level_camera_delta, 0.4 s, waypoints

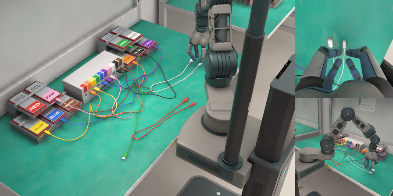R 255 1144 1677, 0 100 0, 23 0 -97, 24, tips 0 -22 157, 21 0 157, 0 21 158, -22 0 158. Base. Camera 1201, 0 64 77, 100 0 0

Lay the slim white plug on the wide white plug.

R513535521500501500499t500500501i500500500m500500500r500500500 B500500500
